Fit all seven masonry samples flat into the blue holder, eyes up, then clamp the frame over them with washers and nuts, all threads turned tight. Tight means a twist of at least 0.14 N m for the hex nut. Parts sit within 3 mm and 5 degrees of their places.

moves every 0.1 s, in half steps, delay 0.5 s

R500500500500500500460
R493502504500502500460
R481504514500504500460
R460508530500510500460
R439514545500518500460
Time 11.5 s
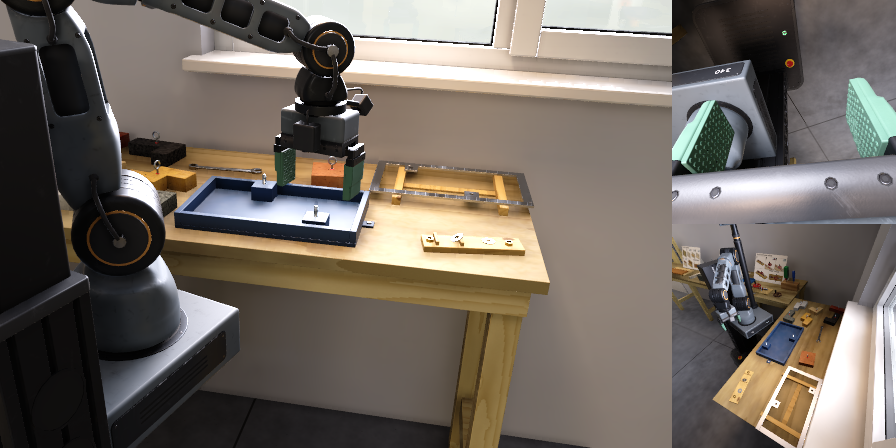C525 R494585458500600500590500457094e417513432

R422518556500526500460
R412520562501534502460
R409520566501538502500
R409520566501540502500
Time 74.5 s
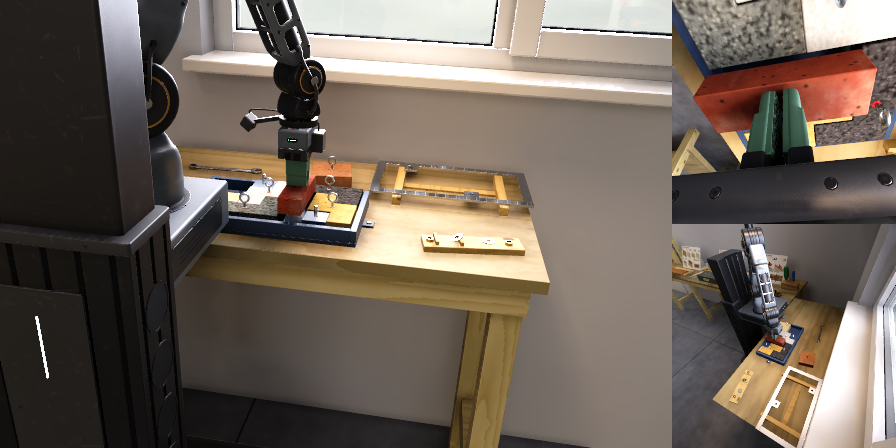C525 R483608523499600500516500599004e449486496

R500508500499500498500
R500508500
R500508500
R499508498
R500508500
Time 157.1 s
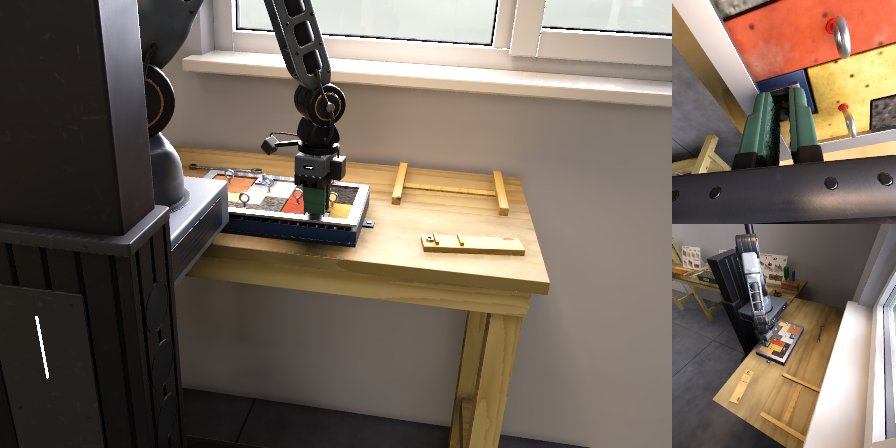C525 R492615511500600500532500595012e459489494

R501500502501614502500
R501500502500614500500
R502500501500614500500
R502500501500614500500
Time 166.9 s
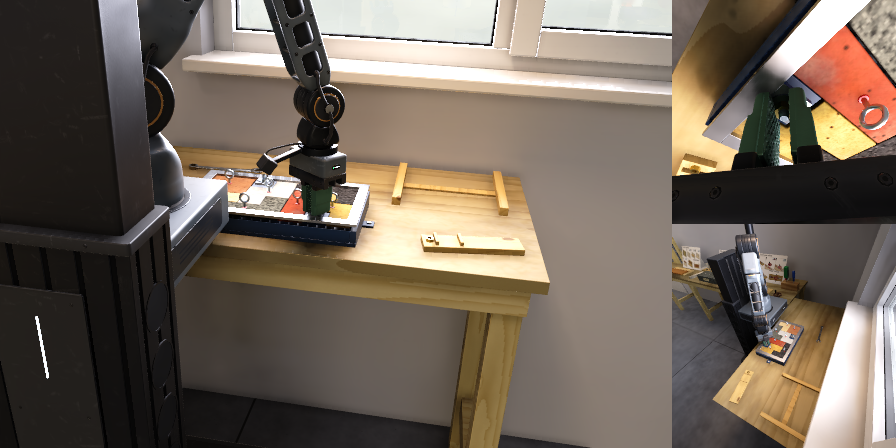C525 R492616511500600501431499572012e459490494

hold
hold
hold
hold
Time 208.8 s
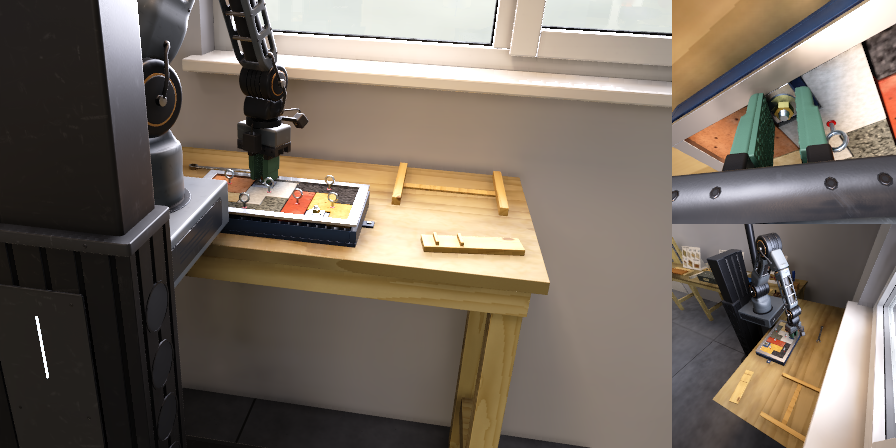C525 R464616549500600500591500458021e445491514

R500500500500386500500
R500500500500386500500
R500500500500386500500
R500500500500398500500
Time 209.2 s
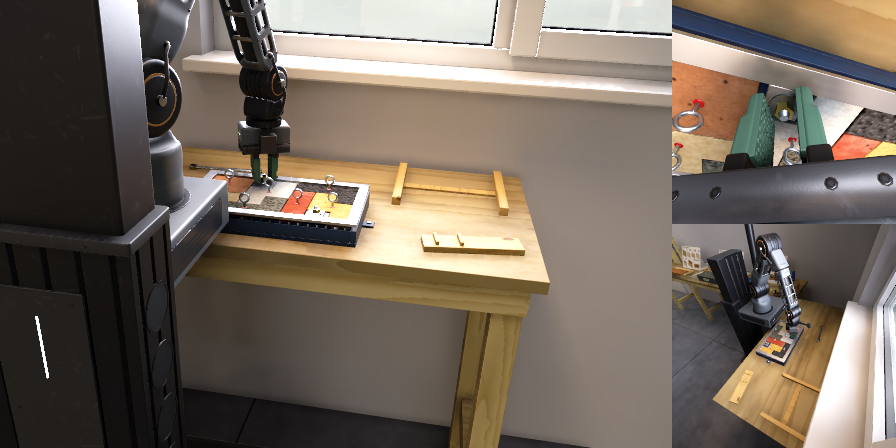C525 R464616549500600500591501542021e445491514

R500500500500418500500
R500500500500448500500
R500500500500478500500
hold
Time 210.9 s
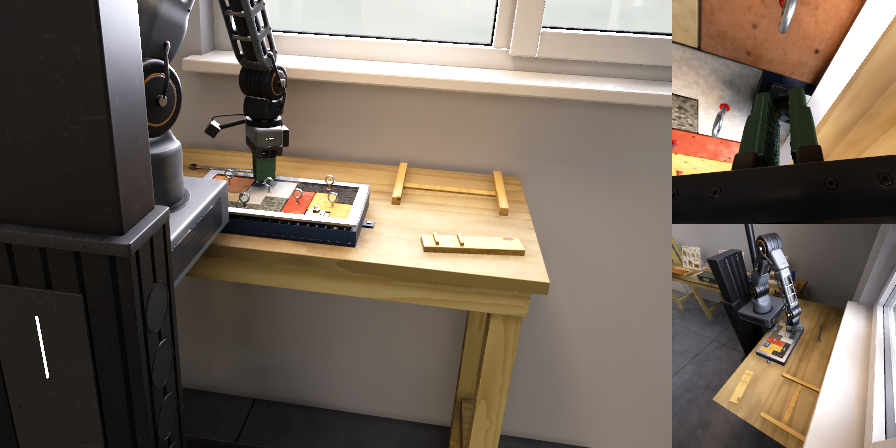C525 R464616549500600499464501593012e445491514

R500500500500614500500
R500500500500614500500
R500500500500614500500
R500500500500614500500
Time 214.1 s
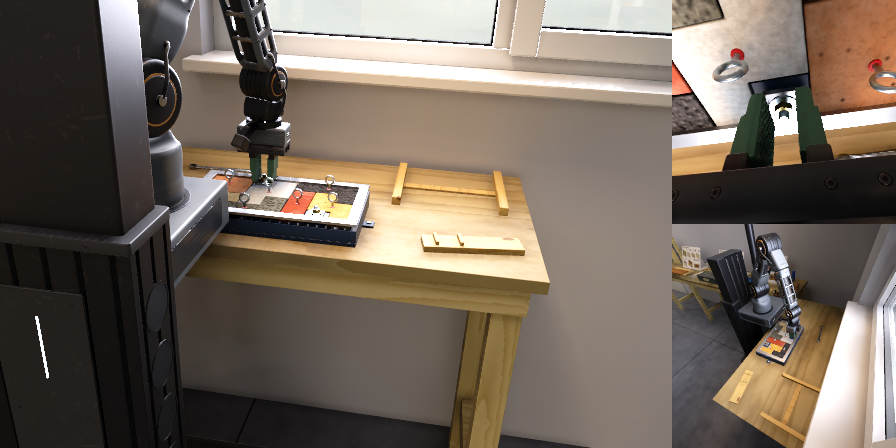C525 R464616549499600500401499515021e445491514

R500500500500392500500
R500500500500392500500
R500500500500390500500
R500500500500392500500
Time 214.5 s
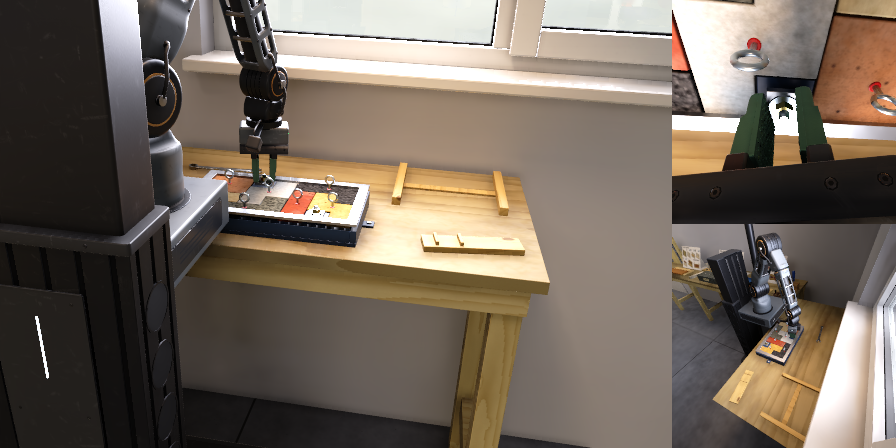C525 R464616549499600500402499479021e445491514

R500500500500396500500
R500500500500412500500
R500500500500434500500
R500500500500464500500
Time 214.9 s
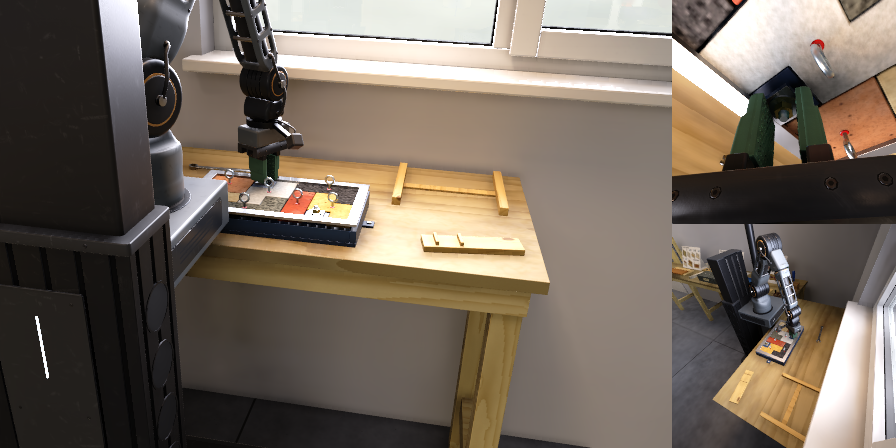C525 R464616549499600500448499415021e445491514

hold
hold
R500500500500502500479
hold
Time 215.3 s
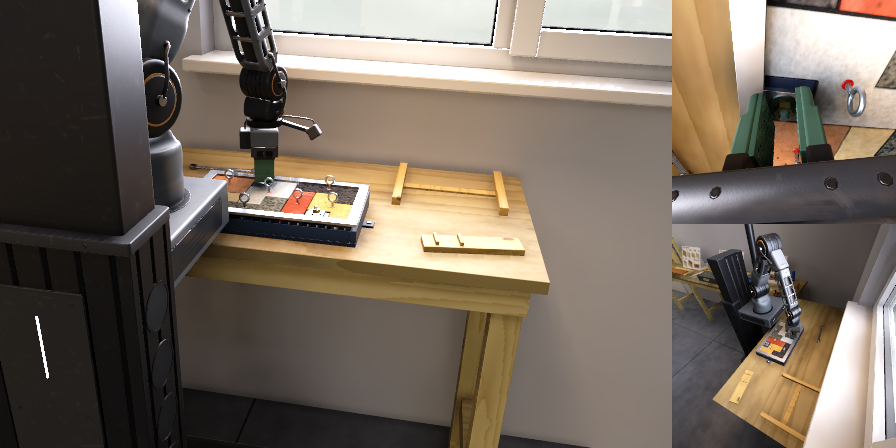C525 R464616549499600500521500402021e445491514

hold
hold
hold
hold
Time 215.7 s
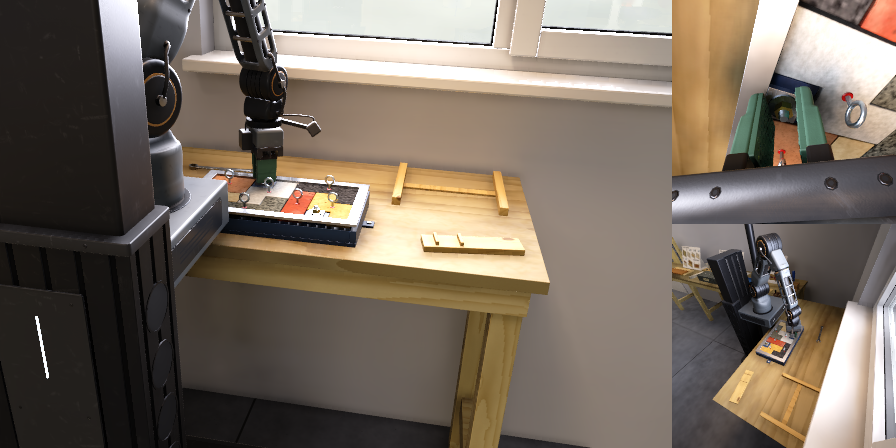C525 R464616549500600499537500407021e445491514

R500500500500502500500
R500500500500520500500
R500500500500540500500
R500500500500550500500
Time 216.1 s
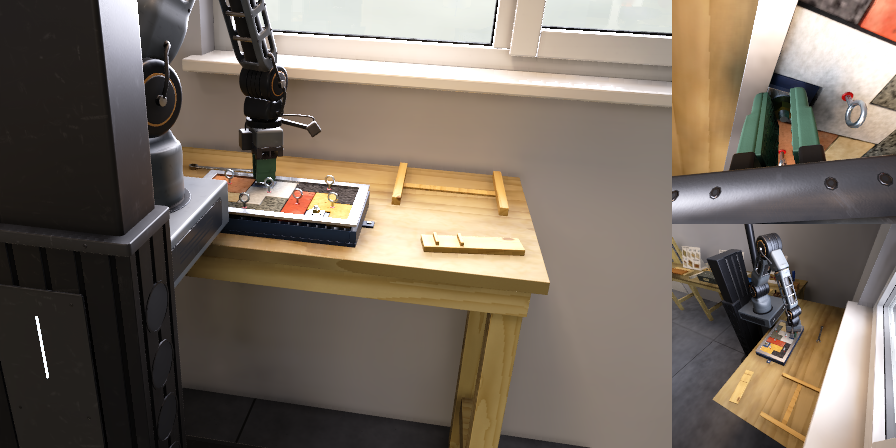C525 R464616549500600499536500407013e445491514

R500500500500550500500
R500500500500550500500
R500500500500548500500
R500500500500530500500
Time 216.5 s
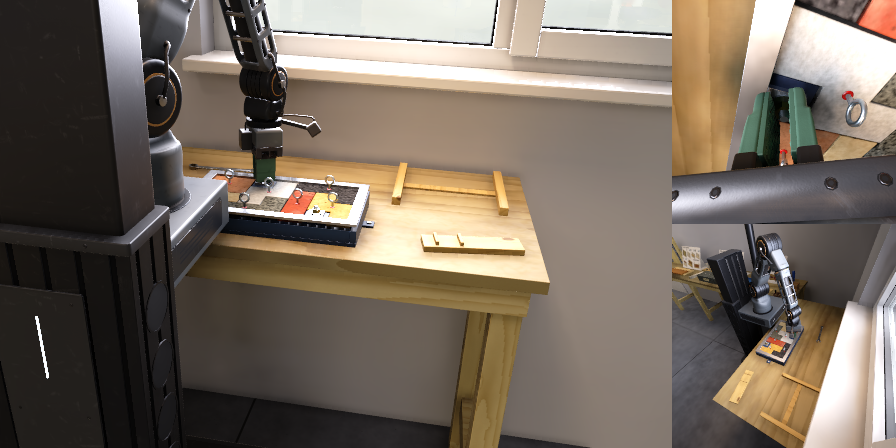C525 R464616549500600499531500405012e445492514

hold
hold
R500500500500496500510
R500500500500490500509
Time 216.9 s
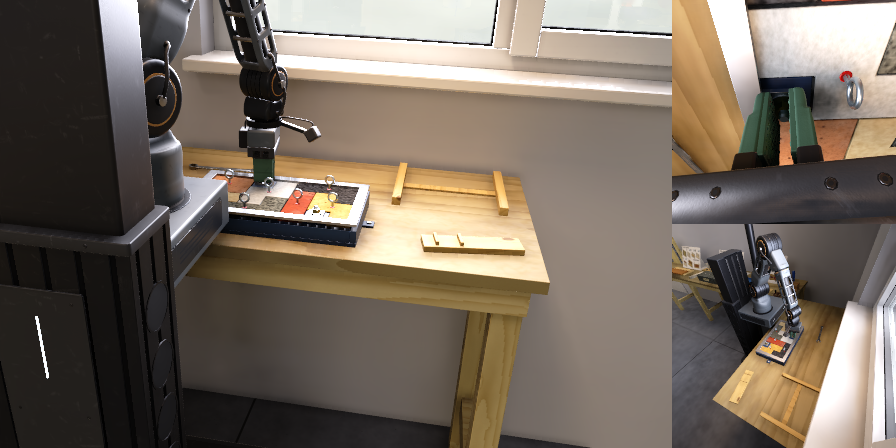C525 R464616549499600500494500400012e445492514

hold
hold
hold
hold
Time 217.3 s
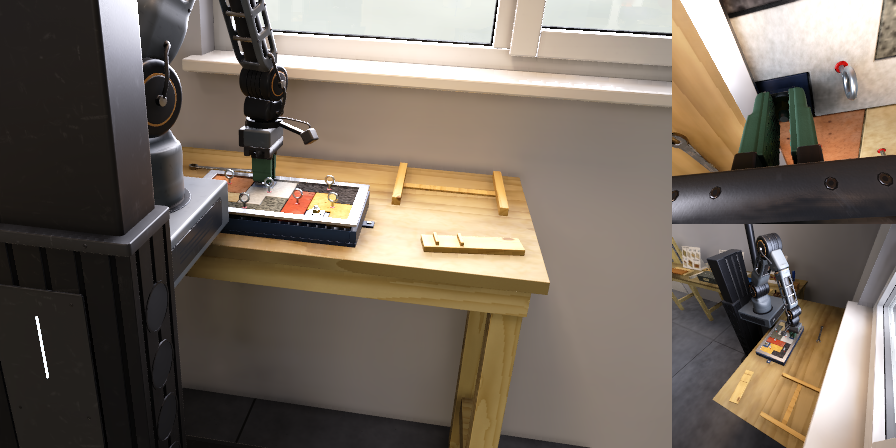C525 R464616549499600500481499402012e445492514

hold
R500488500
R500472500500498500539
R499448498500496500500
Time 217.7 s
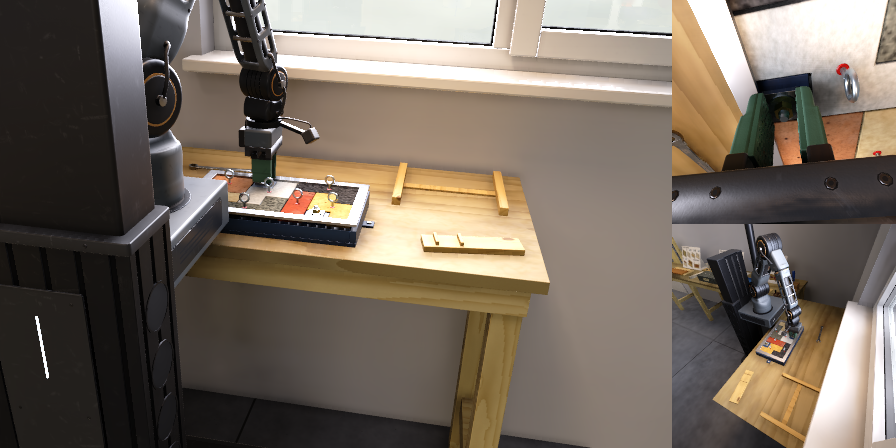C525 R464616549500600500486499401021e445492514

R499430496500490500500
R495420491500472500500
R492420488500454500500
R491426484500444500500
R488432480500442500500
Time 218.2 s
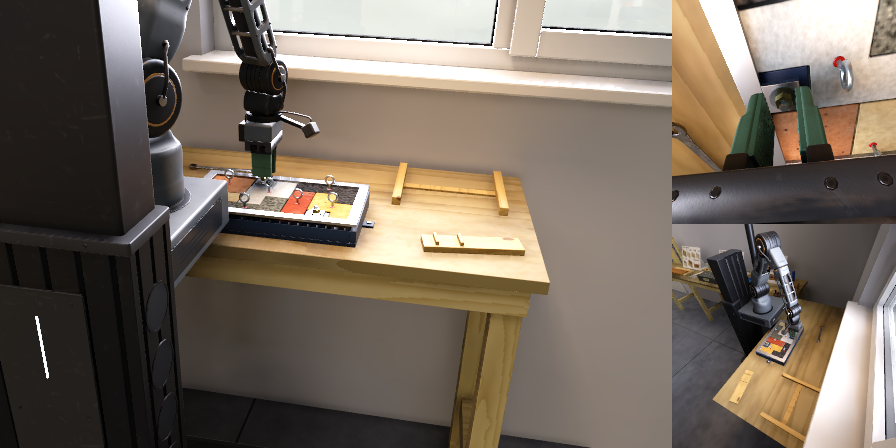C525 R464612549499600500487499401021e444490512

R487436475498446501500
R487440475498452501500
R488456480500466500500
R492472488500482500500
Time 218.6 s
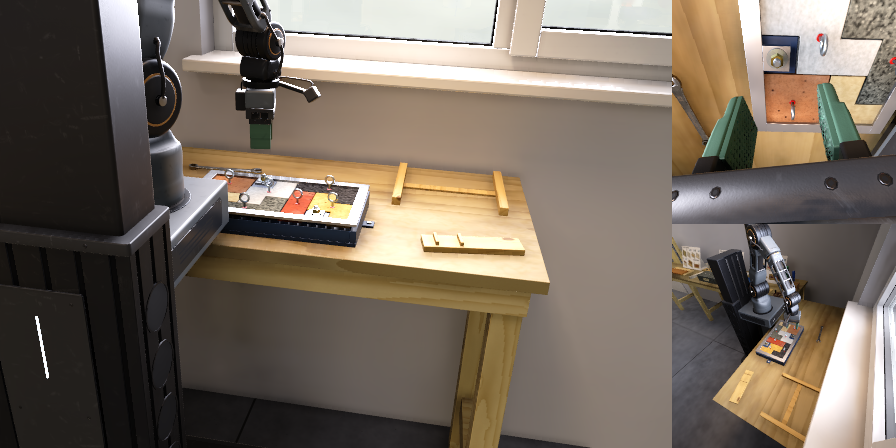C525 R463595547500600500512500401056e436483498

R496486495
R500496500500498500500
hold
R500500500
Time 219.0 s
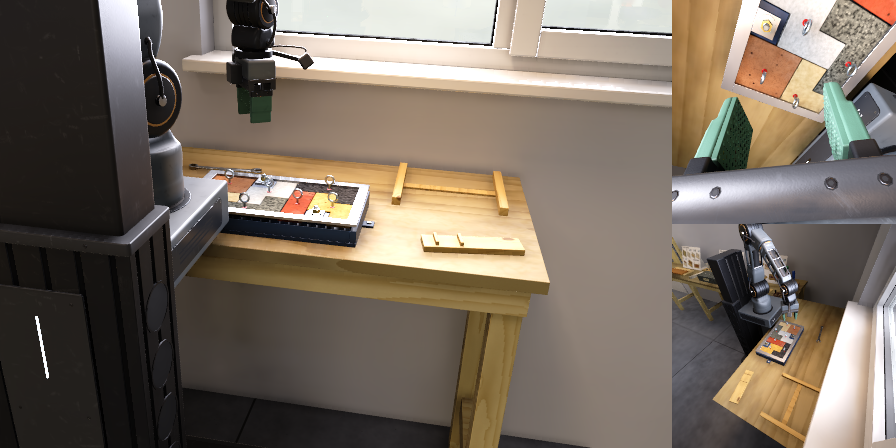C525 R460581541500600500548500412060e428480484

hold
hold
hold
hold
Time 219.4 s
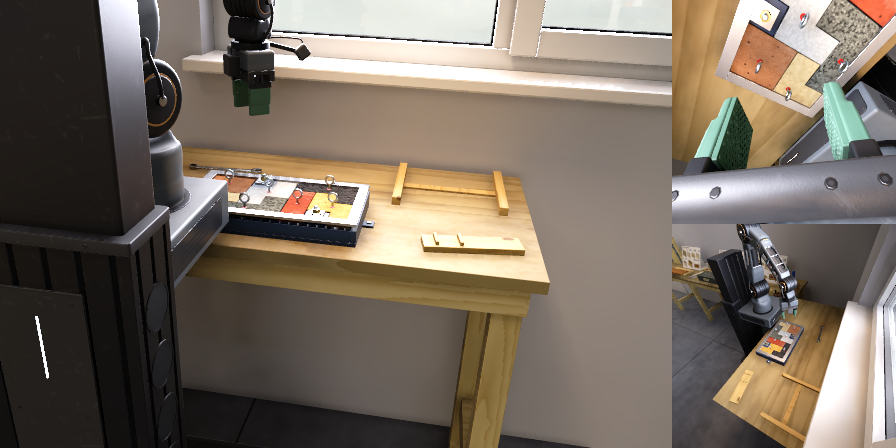C525 R459578540500600500553500415060e426479480

hold
hold
hold
hold
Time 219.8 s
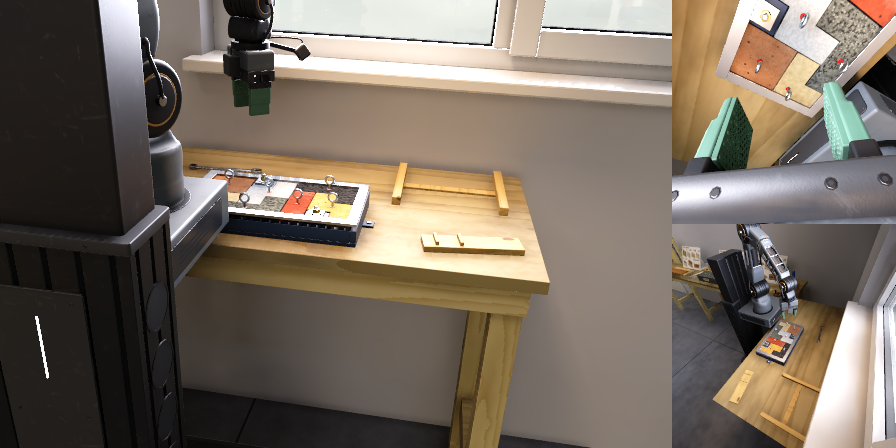C525 R459578540500600500553500415060e426479480

hold
hold
hold
hold
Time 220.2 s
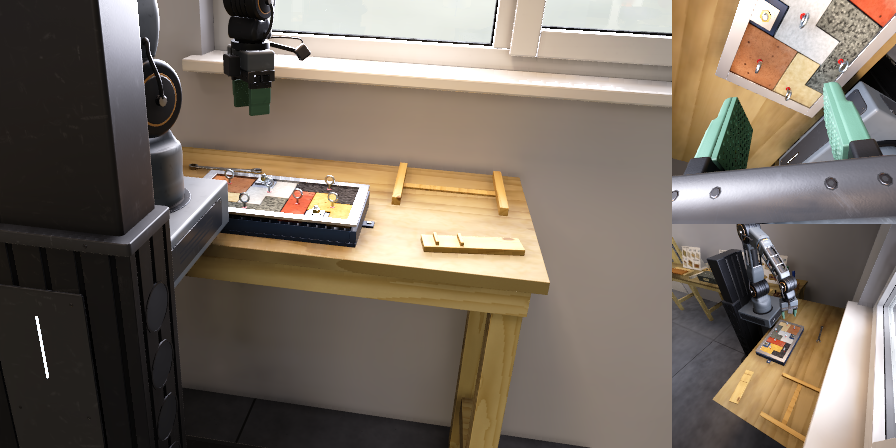C525 R459578540500600500553500415060e426479480

done
